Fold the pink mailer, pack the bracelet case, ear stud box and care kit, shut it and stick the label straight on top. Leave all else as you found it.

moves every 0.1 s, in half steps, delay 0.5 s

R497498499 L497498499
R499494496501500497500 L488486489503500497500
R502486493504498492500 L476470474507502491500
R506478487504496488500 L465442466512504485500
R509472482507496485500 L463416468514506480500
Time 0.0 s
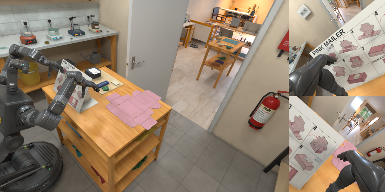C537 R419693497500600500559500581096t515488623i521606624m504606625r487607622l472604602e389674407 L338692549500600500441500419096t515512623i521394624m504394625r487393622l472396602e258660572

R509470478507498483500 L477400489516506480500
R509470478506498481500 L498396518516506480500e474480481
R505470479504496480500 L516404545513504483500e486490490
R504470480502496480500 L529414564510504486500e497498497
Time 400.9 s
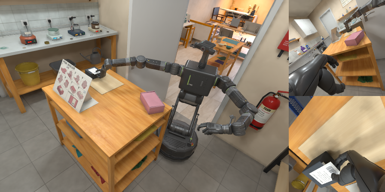C537 R405719617416532544528595486016t515532625i524562626m507562626r490540566l479539560e512673610 L630712442472593525591534478059t516490624i523416625m506416625r490460566l479461560e717685477

Rt500501499i500494500m500495500
Rt500507498i499499499m500499499r500500499
Rt501512496i499498498m499498497r500500497l500500498
Rt501516495i499498498m499496497l500500497
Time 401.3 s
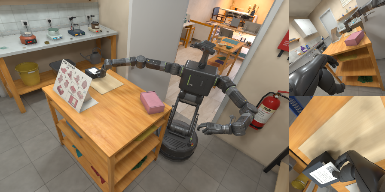C537 R405719617416532544528595486003t515538625i524556626m507555626r490540566l479539560e512673610 L630712442472593525591534478059t516490624i523416625m506416625r490460566l479461560e717685477

Rt502514495i499497498r500500497
Rr500500497l501500497
Rr500500497
R511496494t501512496r500500497l501501498
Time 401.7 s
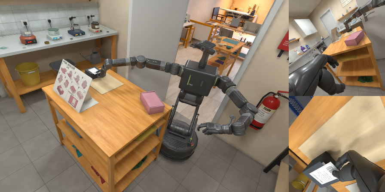C537 R405719617416531544528595486000t515539625i523552625m506552625r490540565l479539559e512673610 L630712442472593525591534478059t516490624i523416625m506416625r490460566l479461560e717685477

R517492488r500500497l500500498
R523486481l500500498
R527478476r499501497l500500498
R531468472
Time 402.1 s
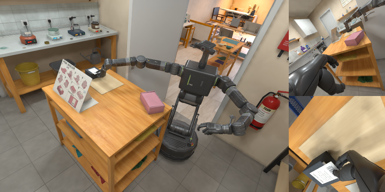C537 R405719617416531544528595486000t515540625i523552624m506552625r491540561l480539555e512673610 L630712442472593525591534478059t516490624i523416625m506416625r490460566l479461560e717685477

R525462481
R516452490i499496499m500495497r500501499l500501499
R508442497
R501436504
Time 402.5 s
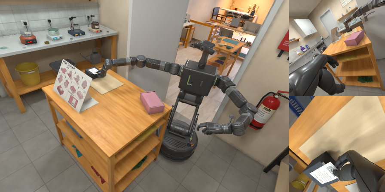C537 R408718614416532544528595486000t515541624i523553624m506553625r491540558l479539553e513673616 L629712443472593525591534477059t516490624i523416625m506416625r490460566l479461560e717685477

R496440508i499495498r500501499l500501499
R498458507
hold
hold
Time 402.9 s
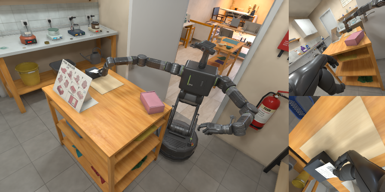C537 R411709611416532544528595485000t515542624i523553625m506553625r490541557l479540552e514672619 L630712442472593525591534478059t516490624i523416625m506416625r490460566l479461560e717685477

hold
hold
hold
R502496499
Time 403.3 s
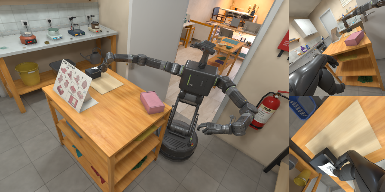C537 R411701612416532544528595485000t515542624i523553625m507553625r490542556l478541551e514670617 L630712442472593525591534478059t516490624i523416625m506416625r490460566l479461560e717685477

R500496500
hold
hold
hold
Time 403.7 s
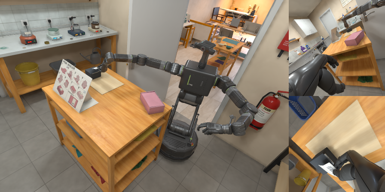C537 R410701612416532544528595485000t515542624i523553625m507553625r490542556l478541551e514670617 L629712442472593525591534478059t516490624i523416625m506416625r490460566l479461560e717685477

R521494482501496504500
R539488461502490506500
R556484442501486508500
R562482434501484510500
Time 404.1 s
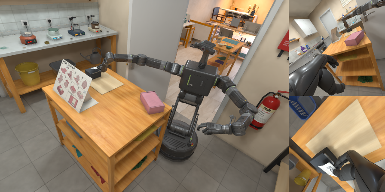C537 R410701612416532544528595486000t515542624i523553625m507553625r490542556l478541551e513670616 L630712442472593525591534478059t516490624i523416625m506416625r490460566l479461560e717685477

R569482425503482509500
R575482419503480509500
R578482415503480509500
R578482415501480510500
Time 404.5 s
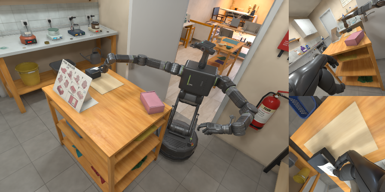C537 R417700604412528538525596488000t515542624i523553625m507553625r490542556l478541551e515674623 L630712443472593525591534478059t516490624i523416625m506416625r490460566l479461560e717685477

R577484418501480508500
R577484418501478508500t500511496i500496499r499501500
R579484417503478508500
R582484418503478508500
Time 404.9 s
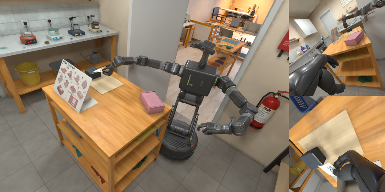C537 R429697590407522528520598493000t515542624i523553625m507553625r490542556l478541551e518679629 L630712442472593525591534478059t516490624i523416625m506416625r490460566l479461560e717685477

R580484419500480506500
R580484421500480506500
R580484421499478504500
R583486422499478504500
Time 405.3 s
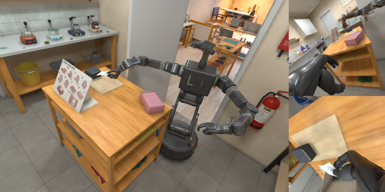C537 R444694573402516515515599496000t515542624i524553625m507553625r490543556l478541551e518679630 L630712442472593525591534478059t516490624i523416625m506416625r490460566l479461560e717685477

R583486422499478504500
R584486424501480502500
R584486426501480502500e489468455
R586488425501478502500e490462453 Le501496502
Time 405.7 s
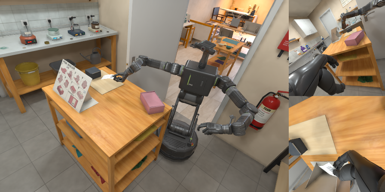C537 R459691557401511501511599498000t515542624i524553625m507553625r490543556l478541551e516676627 L630712442472593525591534478059t516490624i523416625m506416625r490460566l479461560e717685477

R589488427498478501500e491462450
R588488429499478498500e493462443
R588488431499478498500e495464438
R589490433501476497500e499460437
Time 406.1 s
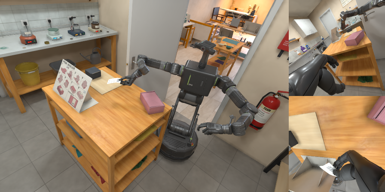C537 R475689542401510487510600500000t515542624i524553625m507553625r490543556l478541551e514672619 L629712442472593525591534478059t516490624i523416625m506416625r490460566l479461560e717685477

R591494434501476496500e501462436
R592492436500476494500e506460432
R595492437502476493500
R598494440501476491500
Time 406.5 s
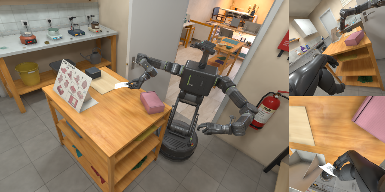C537 R492687527404510473510600501000t515542624i524553625m507553625r490543556l478541551e512664608 L630712442472593525591534478059t516490624i523416625m506416625r490460566l479461560e717685477

R599496444503476490500
R598496447504474488500
R599496450506474487500e520468436
R601496454507472485500e522468441
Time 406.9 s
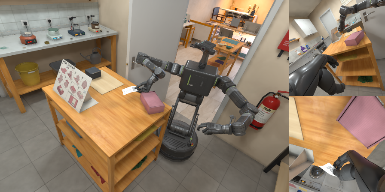C537 R510686514410513458513599504000t515542624i524553625m507553625r490543556l478541551e513656595 L630711442472593525591534478059t516490624i523416625m506416625r490460566l479461560e717685477

R603496460507472485500e524470443
R606498463509470484500
R606498469512468485500
R605496474514466485500
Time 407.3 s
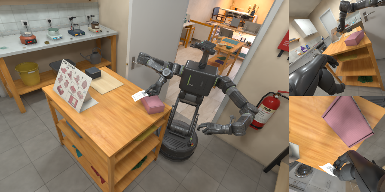C537 R530686503420521444519598509000t515542624i524553625m507553625r490543556l478541551e516651582 L630712442472593525591534478059t516490624i523416625m506416625r490460566l479461560e717685477

R602494477514464485500
R597492481512462487500e526484459
R584490486511464490500
R571488490508468493500
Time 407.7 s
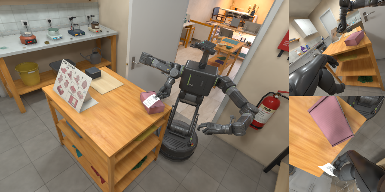C537 R551687495434532432526595520000t515542624i524553625m507553625r490543556l478541551e522646571 L630712442472593525591534478059t516490624i523416625m506416625r490460566l479461560e717685477

R543492496505480496500
hold
hold
hold
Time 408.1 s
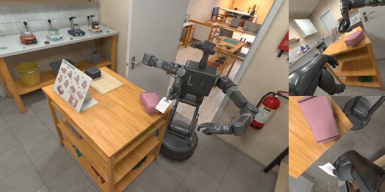C537 R570686491455544422527590535000t515542624i524553625m507553625r490543556l478541551e527642562 L630712442472593525591534478059t516490624i523416625m506416625r490460566l479461560e717685477

hold
hold
hold
R499500504
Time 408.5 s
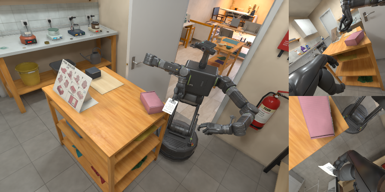C537 R576685490463546419525588539000t515542624i524553625m507553625r490543556l478541551e528642560 L630712442472593525591534478059t516490624i523416625m506416625r490460566l479461560e717685477

R498500505
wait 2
R501498502
hold
B499500494
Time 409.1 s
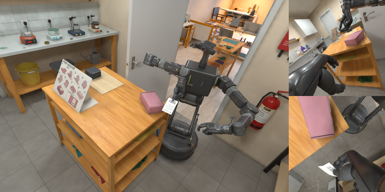C537 R576685490463546419525588539000t515542624i524553625m507553625r490543556l478541551e528642560 L630712442472592525591534478059t516490624i523416625m506416625r490460566l479461560e717685477

B498500481
B496500464
B495500451
B494500440
B493501431
